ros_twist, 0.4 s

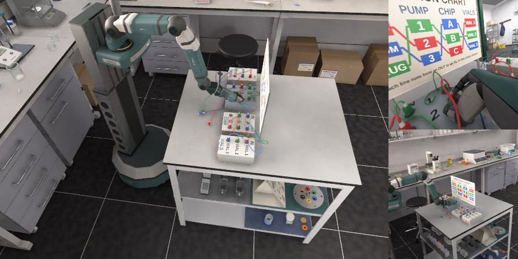R 735 123 79, 56 62 -55, 77 -63 8, 2, tips 20 34 106, 18 57 109, 7 45 63. Base. Camera 1007 -1030 1173, -30 58 -76, 91 41 -5

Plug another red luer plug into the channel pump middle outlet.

twist: {linear: {x: 0.003, y: 0.001, z: 0.008}, angular: {x: 0.00, y: 0.00, z: 0.00}}
gripper: {position: 0.000}
thumb: {thumb_x: -0.002, thumb_y: -0.006, thumb_z: 0.008}
index: {index_x: -0.002, index_y: 0.008, index_z: 0.005}
middle: {middle_x: 0.000, middle_y: -0.003, middle_z: 0.005}
cmd_vel: {linear: {x: 0.000, y: 0.000}, angular: {z: 0.000}}
